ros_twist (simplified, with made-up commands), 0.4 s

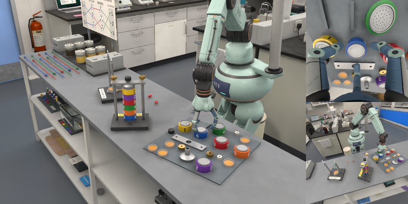R 426 314 56, 1 1 -100, 8 100 1, 72, tips 0 -44 147, 38 22 146, -38 22 146. Base. Camera 1167 1334 783, -40 -81 -44, -89 45 -2

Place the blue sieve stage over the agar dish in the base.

twist: {linear: {x: 0.004, y: -0.002, z: -0.059}, angular: {x: 0.00, y: 0.00, z: 0.00}}
gripper: {position: 0.063}
thumb: {thumb_x: 0.000, thumb_y: 0.013, thumb_z: 0.000}
index: {index_x: -0.012, index_y: -0.006, index_z: 0.000}
middle: {middle_x: 0.011, middle_y: -0.005, middle_z: 0.000}
cmd_vel: {linear: {x: 0.000, y: 0.000}, angular: {z: 0.000}}
